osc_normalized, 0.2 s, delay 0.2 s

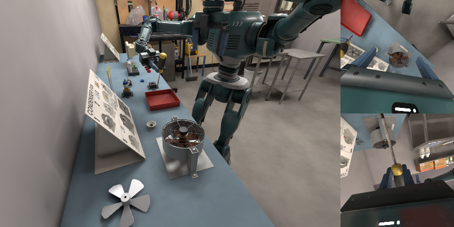R 460 -126 264, 16 92 -35, -99 17 0, 27. L 406 95 379, 0 0 -100, 0 100 0, 110. Base. Camera 950 446 508, -58 -59 -56, -71 70 0

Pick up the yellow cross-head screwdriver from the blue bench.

[0.000, 0.000, 0.000, 0.000, 0.000, 0.000, 0.99, 0.000, 0.000, 0.000, 0.000, 0.000, 0.000, -1.00, 0.073, 0.223, -0.076]
